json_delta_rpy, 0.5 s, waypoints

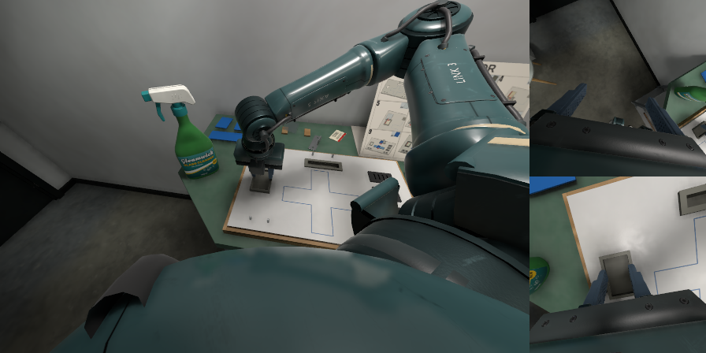R 384 -206 45, 19 -17 -97, -65 -76 0, 37. L 396 302 309, 46 7 -88, 14 -99 -1, 105. Base. Head -31 49. Camera 96 -40 418, 56 -34 -76, -52 -86 0

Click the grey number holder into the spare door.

{"right": {"position": {"x": 0.2, "y": 0.1, "z": -13.4}}, "base": {"forward": -0.1, "left": 0.1, "turn_left": 0.0}}
